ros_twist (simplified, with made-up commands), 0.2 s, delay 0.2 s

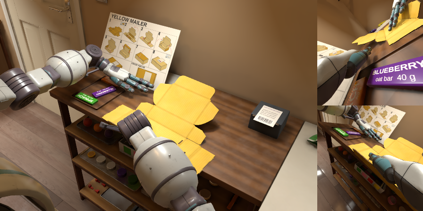R 650 41 832, -7 17 -98, 94 35 -1, 36, tips 72 128 92, 37 177 121, 6 193 122. L 948 309 811, 21 -29 -93, -21 92 -33, 35, tips 72 -128 91, 38 -174 124, 6 -192 123. Base. Camera 57 -507 1624, 66 47 -59, 59 -81 1

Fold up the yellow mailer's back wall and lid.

right_twist: {linear: {x: 0.000, y: 0.000, z: 0.000}, angular: {x: 0.00, y: 0.00, z: 0.00}}
right_gripper: {position: 0.037}
right_thumb: {thumb_x: 0.000, thumb_y: 0.000, thumb_z: 0.000}
right_index: {index_x: -0.002, index_y: 0.006, index_z: -0.008}
right_middle: {middle_x: 0.003, middle_y: -0.007, middle_z: 0.004}
left_twist: {linear: {x: 0.000, y: 0.000, z: 0.000}, angular: {x: 0.00, y: 0.00, z: 0.00}}
left_gripper: {position: 0.034}
left_thumb: {thumb_x: 0.000, thumb_y: 0.000, thumb_z: 0.000}
left_index: {index_x: 0.000, index_y: 0.000, index_z: 0.000}
left_middle: {middle_x: 0.000, middle_y: 0.000, middle_z: 0.000}
cmd_vel: {linear: {x: 0.000, y: 0.000}, angular: {z: 0.00}}
